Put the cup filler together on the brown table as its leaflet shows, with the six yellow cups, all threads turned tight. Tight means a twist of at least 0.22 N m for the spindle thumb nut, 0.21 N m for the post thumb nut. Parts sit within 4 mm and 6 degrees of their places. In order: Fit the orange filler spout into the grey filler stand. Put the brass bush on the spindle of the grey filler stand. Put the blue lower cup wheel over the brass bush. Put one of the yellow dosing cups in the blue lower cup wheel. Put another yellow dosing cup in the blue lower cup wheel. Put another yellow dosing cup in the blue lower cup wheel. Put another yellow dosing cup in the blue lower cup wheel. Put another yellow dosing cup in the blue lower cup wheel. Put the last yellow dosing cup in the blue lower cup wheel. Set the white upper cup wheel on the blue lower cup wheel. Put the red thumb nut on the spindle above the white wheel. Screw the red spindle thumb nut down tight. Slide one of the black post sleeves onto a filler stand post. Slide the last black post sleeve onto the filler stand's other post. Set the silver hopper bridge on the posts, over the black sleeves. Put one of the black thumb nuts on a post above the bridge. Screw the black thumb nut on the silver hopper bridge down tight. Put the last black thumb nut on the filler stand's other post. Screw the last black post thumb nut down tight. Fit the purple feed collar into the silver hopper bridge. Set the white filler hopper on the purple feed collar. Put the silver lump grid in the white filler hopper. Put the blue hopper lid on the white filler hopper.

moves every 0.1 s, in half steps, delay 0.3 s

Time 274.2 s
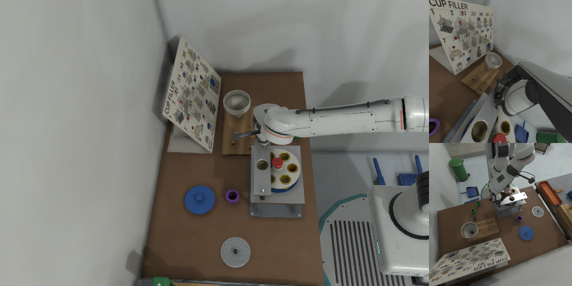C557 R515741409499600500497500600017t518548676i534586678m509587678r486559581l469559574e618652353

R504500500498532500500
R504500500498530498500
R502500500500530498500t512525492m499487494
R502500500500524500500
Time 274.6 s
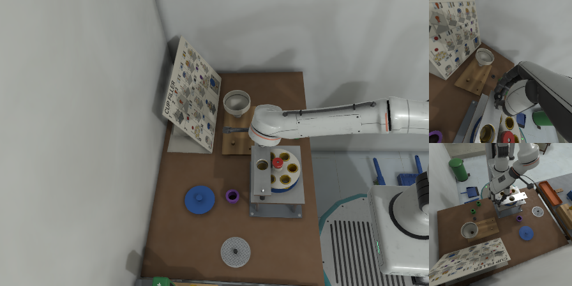C557 R515741409500600500519500598017t517548676i534585678m509587678r485560580l469559572e611654354

Rt515525492i497488496
hold
hold
Rt517525492
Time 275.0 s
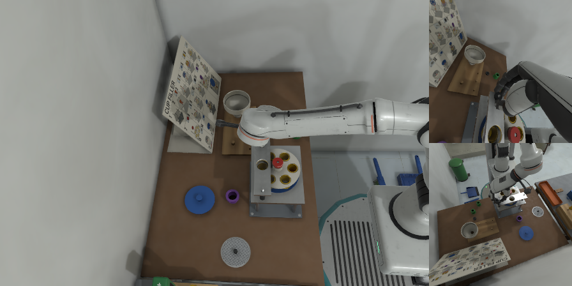C557 R515741409499600501542500591016t515548676i534585678m509587677r486561579l469559572e605656356

hold
hold
Rt512518495i498491497m499491497
Rt503505499i499497499m500497499
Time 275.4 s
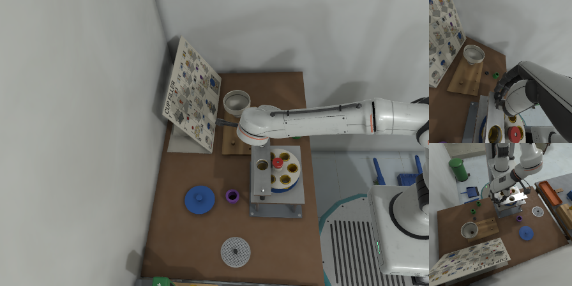C557 R515741409499600500542500591016t515548676i534586678m509586677r486561579l469559572e605656356

Rt500499500i500501500m500501500
Rt500499500i500502500m500501500
Rt501498500i500502500m500502500
Rt501498500i500502500m500502500
Rt502494500i499505500m500506500r500499502l500499502
Rt505493501r500496505l500498505
Rt506493501r500497509
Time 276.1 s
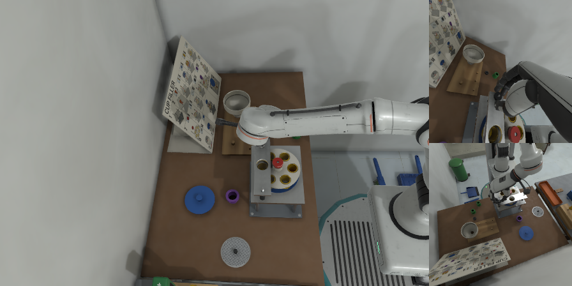C557 R515741409500600500543500590021t515546676i535589678m509589678r486561579l469559572e605656356

Rt506495501r500499506l501498507
Rr500500504l501500505
Rt503497500m500499500r500500503l500501504
Rt502498500r500500503l500500502
